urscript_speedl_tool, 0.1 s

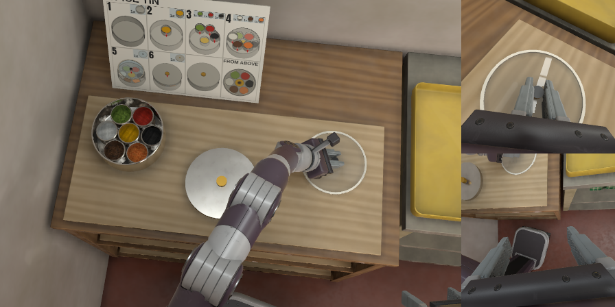R 421 1145 42, -19 90 39, 98 18 7, 94. L 297 1388 410, 69 70 18, 24 1 -97, 19. Base. Camera 1423, 1 96 29, 100 -1 0

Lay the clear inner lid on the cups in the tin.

speedl(in_tool([0.000, 0.000, 0.000, 0.00, 0.00, 0.00]), a=5) # right
rq_move(0) # right
speedl(in_tool([0.021, 0.001, -0.021, 0.00, 0.00, 0.00]), a=5) # left
rq_move(255) # left
set_base([0.000, 0.000, 0.00])
